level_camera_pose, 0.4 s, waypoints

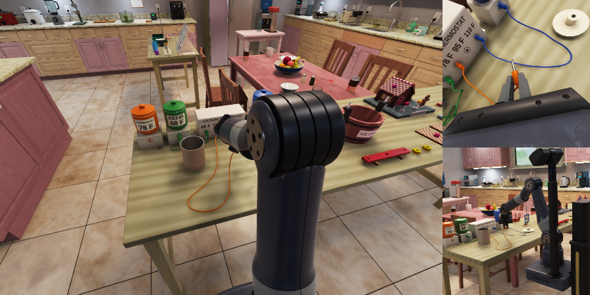R 89 495 600, 31 77 56, 88 0 -48, 13. Base. Head -14 40. Camera 588, 0 64 77, 100 0 0
R522624400531577556588500452013 B500500500 E500500

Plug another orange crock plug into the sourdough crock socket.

R493616423501577564600499499009 E499500
